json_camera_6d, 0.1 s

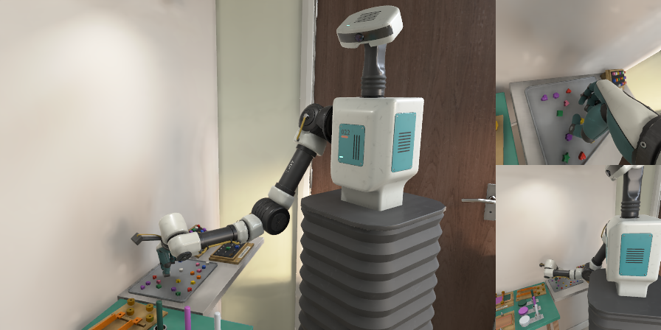R -268 350 1230, -1 97 23, -36 -22 91, 12, tips 17 28 106, 17 66 108, 6 43 74, -10 40 66, -21 39 59. Base. Camera 1445, 0 -98 -19
{"arm": {"position": [-0.268, 0.350, 1.230], "rotation": [-0.931, 0.076, -0.356, -0.364, -0.216, 0.906], "gripper": 0.012, "thumb": [0.017, 0.028, 0.106], "index": [0.017, 0.066, 0.108], "middle": [0.006, 0.043, 0.074], "ring": [-0.010, 0.040, 0.066], "little": [-0.021, 0.039, 0.059]}, "base": [0.000, 0.000, 0.000]}

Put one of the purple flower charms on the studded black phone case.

{"arm": {"position": [-0.287, 0.359, 1.234], "rotation": [-0.931, 0.074, -0.357, -0.364, -0.215, 0.906], "gripper": 0.012, "thumb": [0.018, 0.028, 0.106], "index": [0.017, 0.067, 0.108], "middle": [0.006, 0.043, 0.073], "ring": [-0.010, 0.040, 0.066], "little": [-0.021, 0.039, 0.059]}, "base": [0.000, 0.000, 0.000]}
